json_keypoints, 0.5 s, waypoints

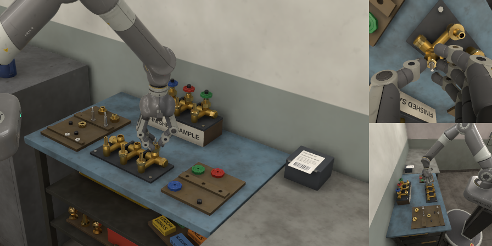R 578 85 96, -4 2 -100, -98 17 4, 15, tips 0 -18 175, 30 14 176, 0 20 178, -30 13 176. Base. Camera 324 -1283 917, 22 85 -48, 97 -24 2
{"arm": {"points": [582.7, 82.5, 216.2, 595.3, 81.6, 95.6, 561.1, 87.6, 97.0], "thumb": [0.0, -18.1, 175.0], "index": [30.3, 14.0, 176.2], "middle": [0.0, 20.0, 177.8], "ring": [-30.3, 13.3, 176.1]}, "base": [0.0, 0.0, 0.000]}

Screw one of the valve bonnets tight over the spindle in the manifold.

{"arm": {"points": [582.6, 82.6, 211.1, 588.2, 82.9, 90.8, 568.3, 86.4, 91.6], "thumb": [0.0, -11.2, 172.5], "index": [30.3, 13.0, 176.2], "middle": [0.0, 9.9, 174.5], "ring": [-30.3, 13.2, 176.2]}, "base": [-0.1, 0.0, 0.000]}
